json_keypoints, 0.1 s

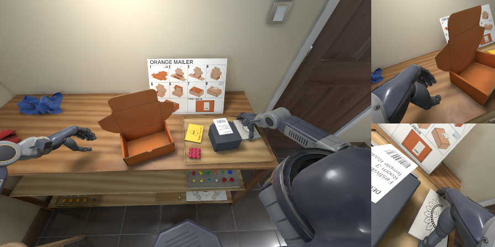R 446 -494 809, 1 -1 -100, 98 -20 1, 96, tips 16 -25 116, 21 118 117, 4 119 118, -13 117 116, -28 110 98. L 550 214 917, 1 -44 -90, -93 33 -17, 33, tips 15 -23 124, 21 -70 125, 4 -70 126, -12 -71 122, -27 -73 109. Base. Head -21 49. Camera 105 -28 1412, 61 -24 -75, -36 -93 0
{"right": {"points": [444.9, -493.6, 929.4, 389.1, -483.0, 808.8, 502.8, -505.9, 809.9], "thumb": [16.0, -24.8, 115.7], "index": [21.1, 118.1, 116.5], "middle": [3.7, 119.0, 117.6], "ring": [-12.6, 117.3, 115.8], "little": [-28.2, 109.9, 98.3]}, "left": {"points": [548.6, 266.9, 1025.3, 525.5, 222.8, 912.9, 574.3, 205.7, 921.9], "thumb": [15.0, -22.8, 124.3], "index": [20.8, -70.3, 125.3], "middle": [3.9, -70.5, 125.8], "ring": [-12.3, -71.0, 121.8], "little": [-27.5, -73.0, 109.0]}, "base": [0.0, 0.0, 0.000], "head": [-0.370, 0.851]}

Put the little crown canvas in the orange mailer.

{"right": {"points": [444.9, -493.7, 927.7, 388.2, -482.7, 807.6, 501.9, -505.8, 807.8], "thumb": [14.0, -18.8, 117.7], "index": [21.1, 109.9, 120.7], "middle": [3.7, 113.7, 120.0], "ring": [-12.6, 114.6, 116.8], "little": [-28.1, 108.8, 99.2]}, "left": {"points": [548.8, 266.6, 1025.3, 525.8, 222.5, 913.0, 574.2, 205.5, 921.9], "thumb": [15.2, -22.8, 124.3], "index": [20.8, -70.2, 125.3], "middle": [3.9, -70.6, 125.8], "ring": [-12.3, -71.1, 121.8], "little": [-26.8, -72.4, 109.0]}, "base": [0.0, 0.1, 0.000]}
